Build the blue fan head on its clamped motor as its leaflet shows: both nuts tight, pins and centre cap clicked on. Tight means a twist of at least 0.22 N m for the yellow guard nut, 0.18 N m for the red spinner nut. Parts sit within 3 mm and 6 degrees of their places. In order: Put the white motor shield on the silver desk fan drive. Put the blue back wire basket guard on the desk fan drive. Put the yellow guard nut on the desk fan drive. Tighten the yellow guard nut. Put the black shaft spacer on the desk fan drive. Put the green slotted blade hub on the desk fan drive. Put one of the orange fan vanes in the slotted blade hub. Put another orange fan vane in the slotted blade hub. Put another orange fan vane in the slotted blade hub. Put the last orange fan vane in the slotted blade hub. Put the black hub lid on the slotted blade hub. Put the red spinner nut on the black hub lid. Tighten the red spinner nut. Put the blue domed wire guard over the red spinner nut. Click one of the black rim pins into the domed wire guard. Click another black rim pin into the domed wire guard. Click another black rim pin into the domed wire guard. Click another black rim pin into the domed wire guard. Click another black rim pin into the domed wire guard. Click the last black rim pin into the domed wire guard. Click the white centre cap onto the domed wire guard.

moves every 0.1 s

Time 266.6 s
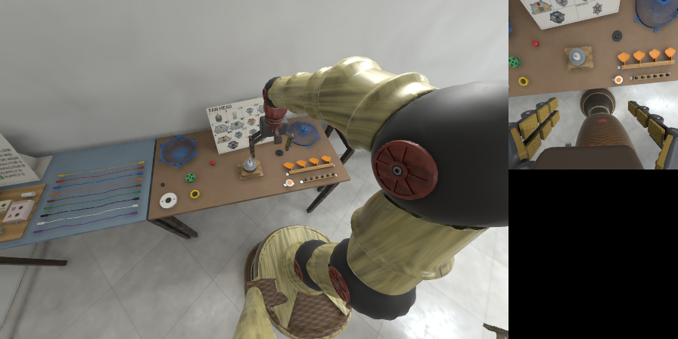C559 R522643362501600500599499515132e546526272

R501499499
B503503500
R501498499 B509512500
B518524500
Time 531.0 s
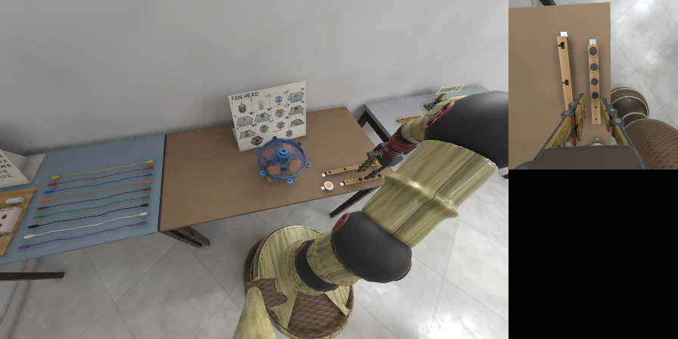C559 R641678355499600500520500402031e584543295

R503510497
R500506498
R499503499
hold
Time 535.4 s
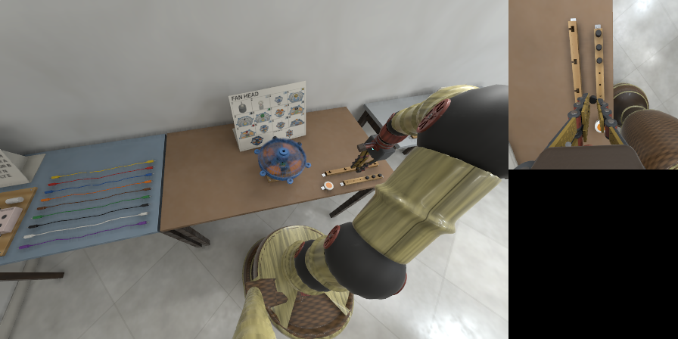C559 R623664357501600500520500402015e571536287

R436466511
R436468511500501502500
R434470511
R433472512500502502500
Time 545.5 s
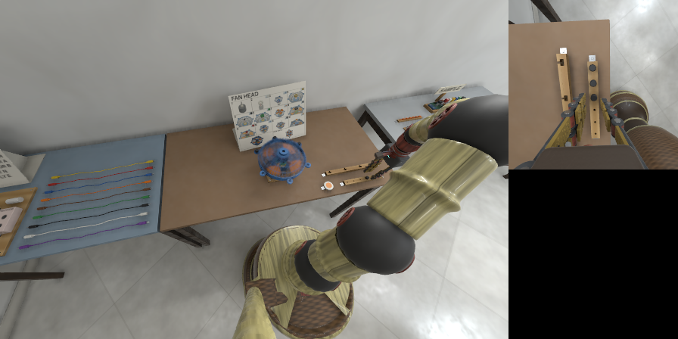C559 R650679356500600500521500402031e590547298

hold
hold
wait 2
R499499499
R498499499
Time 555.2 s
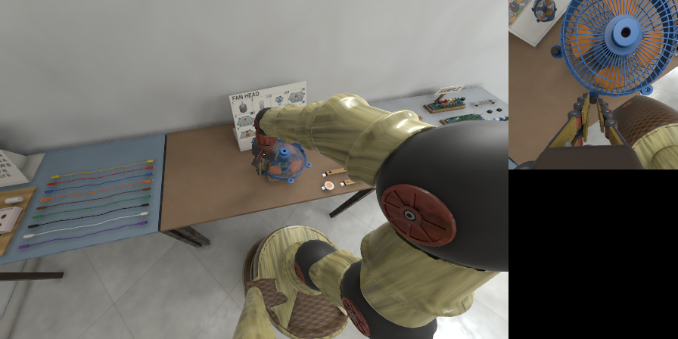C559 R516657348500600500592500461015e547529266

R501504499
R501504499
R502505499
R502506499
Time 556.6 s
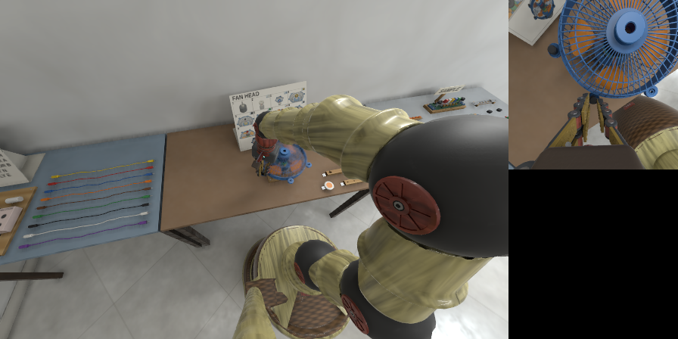C559 R515660348500600500592500461015e546530268

hold
hold
R502498499501500500510
R502498499500500500508
hold
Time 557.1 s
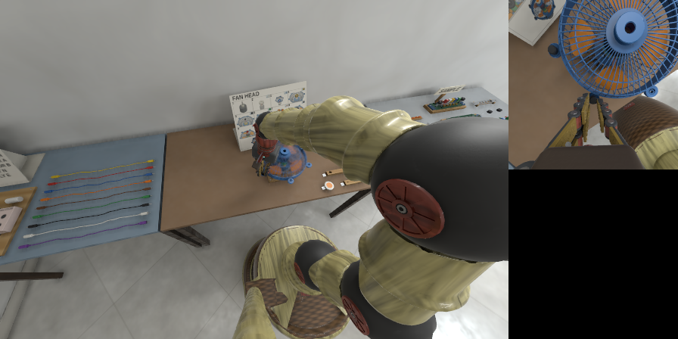C559 R516660348499600500592501461015e546530268

hold
hold
hold
hold
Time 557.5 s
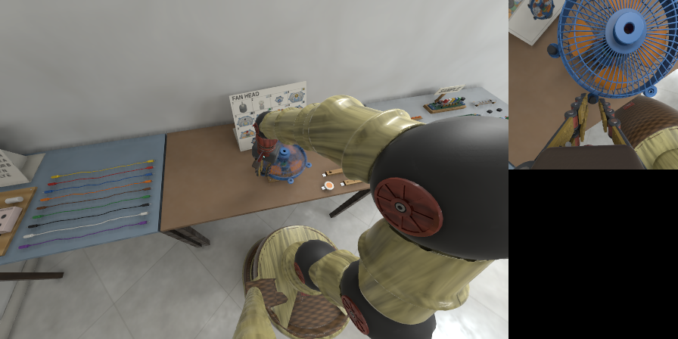C559 R516659348500600500592500461023e546530268

hold
R501492499
R502484499501500500508
R505472500501498500500
R513465500500495500500
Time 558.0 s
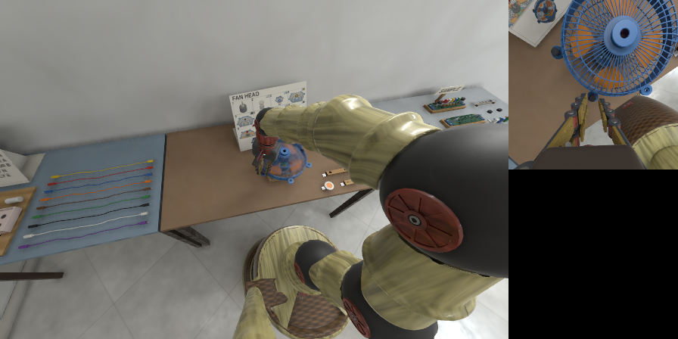C559 R516654347500600501592500461023e548529264

R531464503500489500500
R550472504500482500500
R565483505500476500500
R573493505500471499500
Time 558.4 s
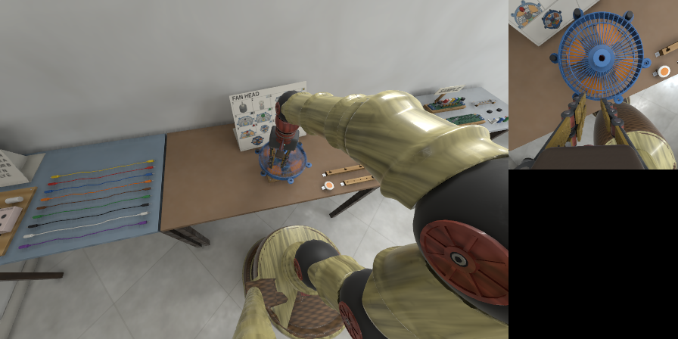C559 R533643349499600501599502483031e550527257

R576500506500467498500
R576504506500465498500
R575507505500463498500
R576510505501462498500
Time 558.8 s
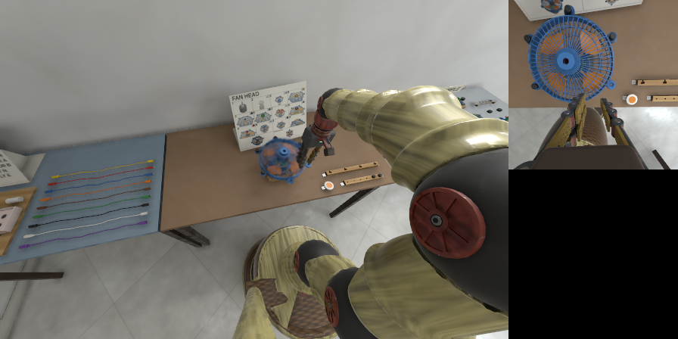C559 R562644352498600500596502530031e550528260

R576513505501461498500
R575515505501461497500
R574516504500460497500
R574517504501460498500
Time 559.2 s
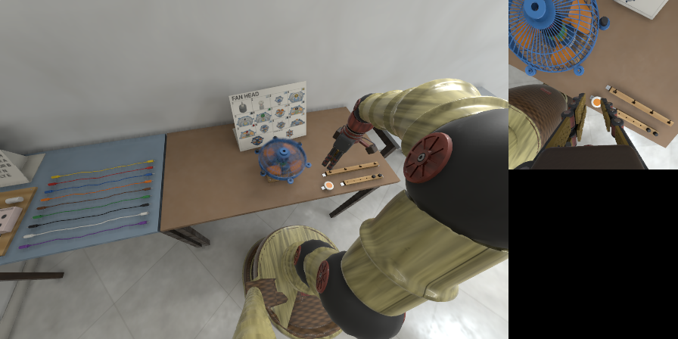C559 R591650354498600500567501574031e556529271

R574518505501461498500
R573520505501463498500
R572520505500465497500
R572522504501467498500
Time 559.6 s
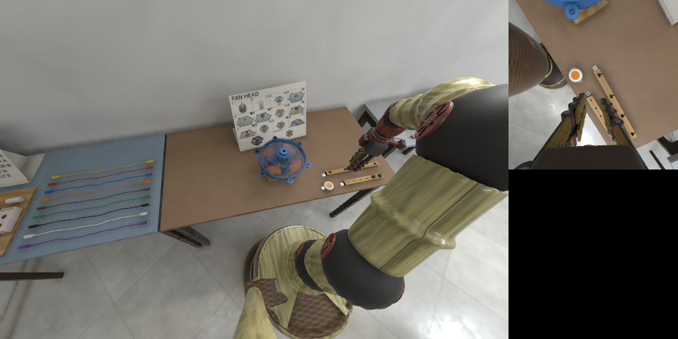C559 R619658356498600499521501598031e569534284

R571524505501469498500
R570525504501473498500
R565526504500480498500
R559526503500487498500
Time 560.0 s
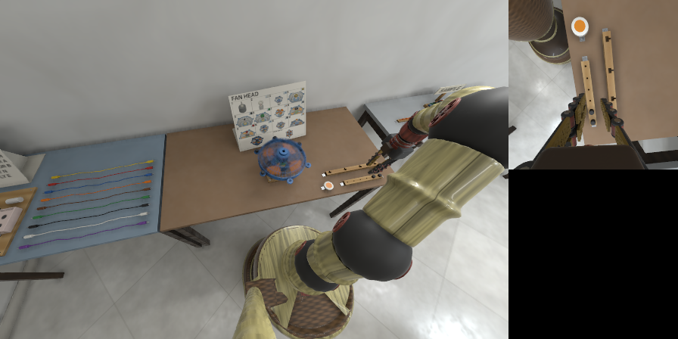C559 R646668358498600499485500599031e586542295

R546524503
R533520502501498498500
R518516500
R509514499
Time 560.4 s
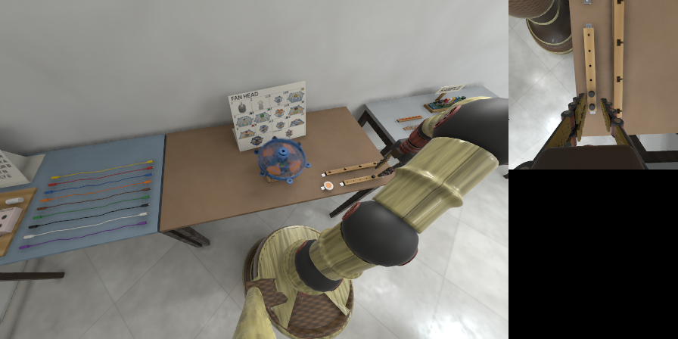C559 R661677359498600499479500598031e596550300

R503510499
R501506499
R500502499
hold
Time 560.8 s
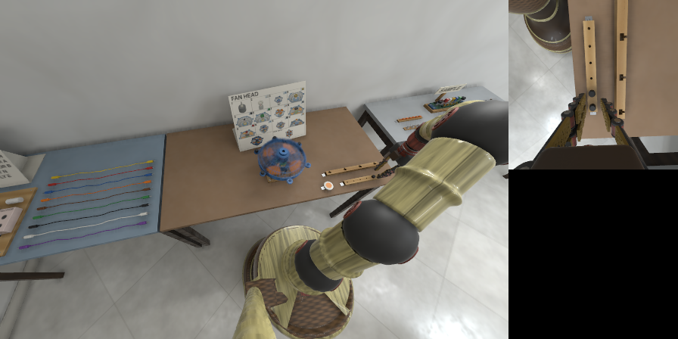C559 R662680359499600500479500598031e598551301

hold
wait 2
R498498499
R497498499
hold
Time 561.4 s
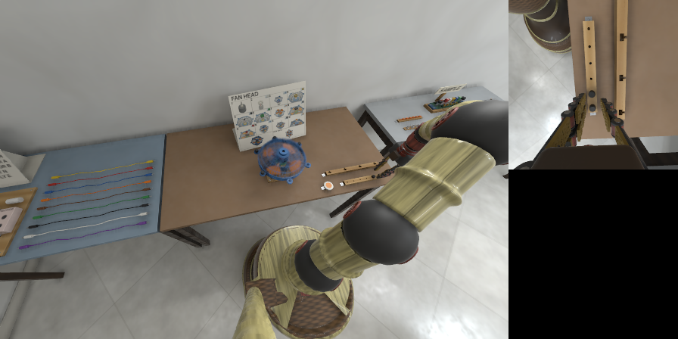C559 R661680359500600500479500598031e598551301

hold
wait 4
R498501498
R497504497
R497508496
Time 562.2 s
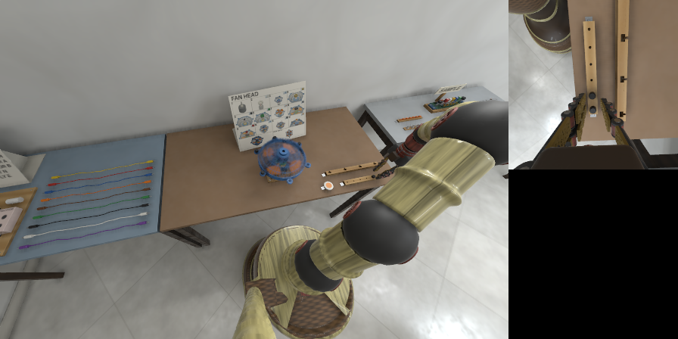C559 R661682358499600500479500598031e598552301

R498510496
R498510497
R498507498
R499503499
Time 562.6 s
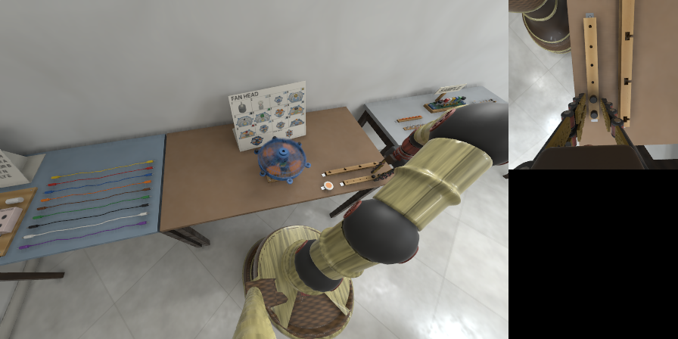C559 R660686358499600500479500598031e599553302

R499501499
hold
hold
R500498499500500499469
hold
